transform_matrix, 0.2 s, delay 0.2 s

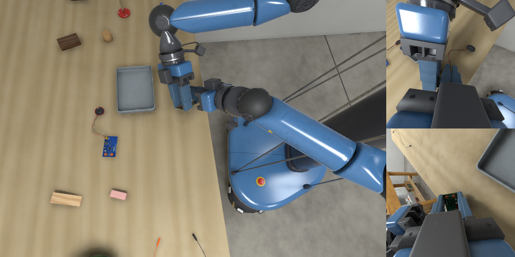R 503 -2 33, -26 66 -71, 63 -44 -64, 34. L 480 -42 36, 63 -43 -64, -74 -59 -33, 5. Camera 502 280 650, -5 -32 -95, -100 -4 7
right matrix: 0.730 0.633 -0.257 0.503 0.611 -0.438 0.659 -0.002 0.305 -0.638 -0.707 0.033; gripper: 0.034
left matrix: 0.238 -0.737 0.633 0.480 -0.680 -0.592 -0.433 -0.042 0.694 -0.327 -0.642 0.036; gripper: 0.005

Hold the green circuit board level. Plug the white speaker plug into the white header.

right matrix: 0.730 0.634 -0.257 0.502 0.612 -0.437 0.659 -0.002 0.305 -0.638 -0.707 0.032; gripper: 0.024
left matrix: 0.245 -0.732 0.636 0.479 -0.684 -0.596 -0.422 -0.039 0.687 -0.331 -0.646 0.031; gripper: 0.000
